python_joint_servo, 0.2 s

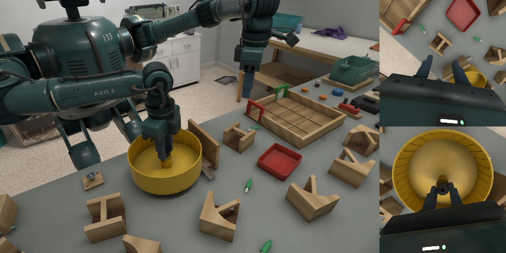R joints 95 9 -90 73 93 -92 -140, 510 -1 83, 1 -1 -100, -41 91 -1, 28. L joints 114 29 -104 57 -72 100 -124, 579 245 210, 0 0 -100, 48 -88 0, 48. Torso joints 258. Base. Camera 880 -225 477, -61 52 -59, 66 75 -2
right.servo_j([1.652, 0.162, -1.570, 1.277, 1.628, -1.613, -2.449])
right.gripper.move(0.028)
left.servo_j([1.986, 0.506, -1.811, 0.998, -1.249, 1.742, -2.163])
left.gripper.move(0.048)
torso.move(0.258)
base.move(0.000, 0.000, 0.000)

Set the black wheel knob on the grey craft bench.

right.servo_j([1.683, 0.182, -1.542, 1.292, 1.652, -1.647, -2.422])
right.gripper.move(0.020)
left.servo_j([1.984, 0.503, -1.808, 1.022, -1.247, 1.736, -2.145])
